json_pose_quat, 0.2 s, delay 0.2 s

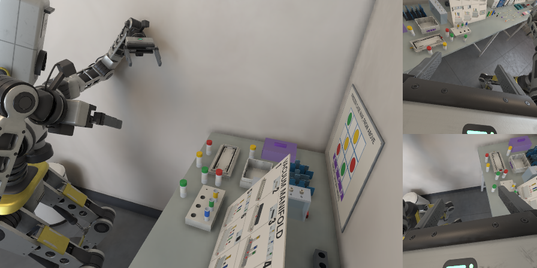R 334 -234 366, 35 72 -60, 92 -38 7, 110. L 403 260 372, 26 -80 -53, -93 -36 9, 110. Base. Camera 529 -795 658, 9 86 -51, 100 -9 3
{"right": {"position": [0.334, -0.234, 0.366], "rotation": [0.221, -0.734, -0.511, -0.389], "gripper": 0.110}, "left": {"position": [0.403, 0.260, 0.372], "rotation": [0.306, 0.736, -0.474, 0.375], "gripper": 0.110}, "base": [0.000, 0.000, 0.000]}

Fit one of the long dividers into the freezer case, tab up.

{"right": {"position": [0.334, -0.235, 0.366]}, "left": {"position": [0.387, 0.186, 0.371], "rotation": [0.253, 0.771, -0.428, 0.398]}}
